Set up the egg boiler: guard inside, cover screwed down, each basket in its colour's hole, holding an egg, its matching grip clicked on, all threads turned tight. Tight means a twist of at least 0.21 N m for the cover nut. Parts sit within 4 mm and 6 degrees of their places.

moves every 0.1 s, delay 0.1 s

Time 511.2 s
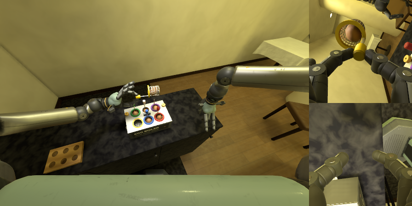C551 R575643339501600500519500402034t500473645i523601630m500525647r477601631e622538295 L472607348598489513512599495011t500514643i523422645m500485646r477422645e369568282 E500552

L499496512552500505500e512493519
L499494511552499504500e510491517
L499491509552499504500e509488515
L499489507552499504500e504488509
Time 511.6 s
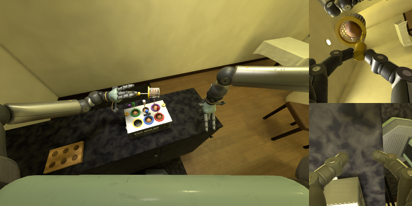C551 R575643339501600500519500402034t500473645i523601630m500525647r477601631e622538295 L471605353599491505503573568011t500514643i523422645m500485646r477422645e374563289 E500552

L500489504544499503500e499492502
L500498499507499501500e497503495
L500508494469500498500
L500512490451500497500
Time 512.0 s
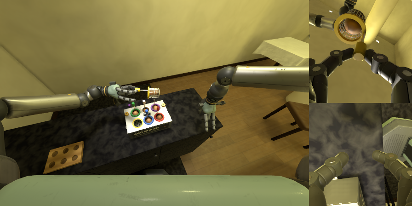C551 R574643339500600500519500402034t500473645i523601630m500525647r477601631e622538294 L471603355600494504500548588011t500514643i523422645m500485646r477422645e372564287 E500552

L501510489448500497500
L501508487448500497500e492508486
L501506485448499496500e492504486
L502502485449498494500e491503485
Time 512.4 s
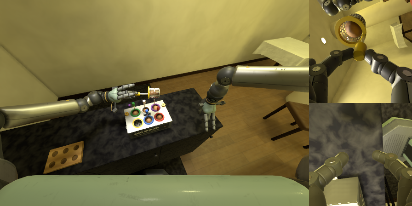C551 R575643339500600500519500402034t500473645i523601630m500525647r477601631e622538295 L472607350599493510504596528011t500514643i523422645m500485646r477422645e368568281 E500552

L502500485449498493500
L503498485449499491500
L503495485448500490500
L502492487449500489500e493500486
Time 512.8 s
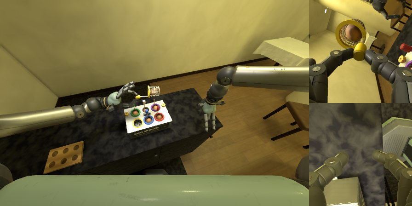C551 R575643339500600500519500402034t500473645i523601630m500525647r477601631e622538295 L473607344598491519517586451011t500514643i523422645m500485646r477422645e364570273 E500552

L502492490457500490500
L501499497492500498500
L499507505530500507500
L498508510547501510500
